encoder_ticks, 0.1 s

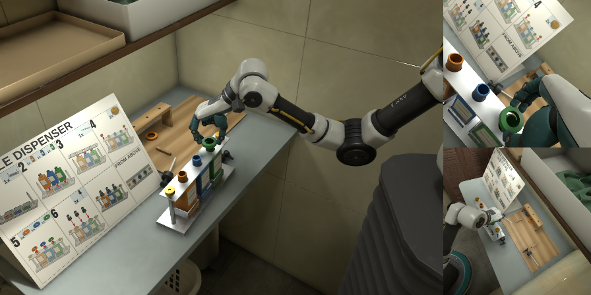R joints 21 16 104 13 -86 9, 530 -314 160, 2 3 -100, 99 -10 2, 35, tips 15 21 124, 23 71 125, 6 70 125, -10 43 56, -22 42 51. Torso joints 450. Base. Camera 431 511 808, 6 -77 -63, -100 -8 0
2283,2228,3228,2196,1069,2155,35,15,21,124,23,71,125,6,70,125,-10,43,56,-22,42,51,450,0,0,2048

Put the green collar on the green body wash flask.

2278,2233,3231,2200,1070,2157,20,16,32,122,23,65,124,6,66,124,-10,43,55,-21,42,51,450,0,0,2048
